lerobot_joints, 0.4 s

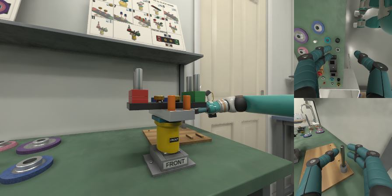R joints 39 72 -10 75 149 -60 6, 590 -358 94, 50 85 -18, 86 -50 0, 20, tips 0 -19 145, 12 18 146, -12 18 147. L joints 141 89 -78 131 129 -96 73, 317 207 235, 1 -1 -100, -100 3 -1, 56, tips 0 37 146, 12 -36 147, -12 -36 147. Torso joints 409. Base. Head -18 0. Camera 185 -28 161, 95 -31 0, -31 -95 0
{"right_j1.pos": 38.9, "right_j2.pos": 71.6, "right_j3.pos": -9.7, "right_j4.pos": 74.7, "right_j5.pos": 149.0, "right_j6.pos": -60.4, "right_j7.pos": 5.7, "right_grip.pos": 16, "right_thumb_x.pos": 0.0, "right_thumb_y.pos": -18.8, "right_thumb_z.pos": 145.2, "right_index_x.pos": 11.5, "right_index_y.pos": 18.4, "right_index_z.pos": 146.4, "right_middle_x.pos": -11.5, "right_middle_y.pos": 18.0, "right_middle_z.pos": 146.7, "left_j1.pos": 141.0, "left_j2.pos": 89.3, "left_j3.pos": -77.7, "left_j4.pos": 131.5, "left_j5.pos": 128.9, "left_j6.pos": -96.3, "left_j7.pos": 73.4, "left_grip.pos": 45, "left_thumb_x.pos": 0.0, "left_thumb_y.pos": 37.2, "left_thumb_z.pos": 145.5, "left_index_x.pos": 11.5, "left_index_y.pos": -36.1, "left_index_z.pos": 146.7, "left_middle_x.pos": -11.5, "left_middle_y.pos": -36.1, "left_middle_z.pos": 146.8, "t1.pos": 409.2, "forward.pos": 0.0, "left.pos": 0.0, "turn_left.pos": 0.0, "pan.pos": -18.0, "tilt.pos": 0.1}

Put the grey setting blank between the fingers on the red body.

{"right_j1.pos": 38.8, "right_j2.pos": 71.4, "right_j3.pos": -9.4, "right_j4.pos": 75.0, "right_j5.pos": 148.7, "right_j6.pos": -60.3, "right_j7.pos": 5.9, "right_grip.pos": 14, "right_thumb_x.pos": 0.0, "right_thumb_y.pos": -16.9, "right_thumb_z.pos": 145.2, "right_index_x.pos": 11.5, "right_index_y.pos": 16.1, "right_index_z.pos": 146.4, "right_middle_x.pos": -11.5, "right_middle_y.pos": 15.4, "right_middle_z.pos": 146.7, "left_j1.pos": 141.1, "left_j2.pos": 89.3, "left_j3.pos": -77.7, "left_j4.pos": 131.4, "left_j5.pos": 128.9, "left_j6.pos": -96.3, "left_j7.pos": 73.3, "left_grip.pos": 45, "left_thumb_x.pos": 0.0, "left_thumb_y.pos": 37.1, "left_thumb_z.pos": 145.6, "left_index_x.pos": 11.5, "left_index_y.pos": -36.5, "left_index_z.pos": 146.8, "left_middle_x.pos": -11.5, "left_middle_y.pos": -36.4, "left_middle_z.pos": 146.8, "t1.pos": 409.0, "forward.pos": 0.0, "left.pos": 0.0, "turn_left.pos": 0.0, "pan.pos": -17.9, "tilt.pos": 0.1}
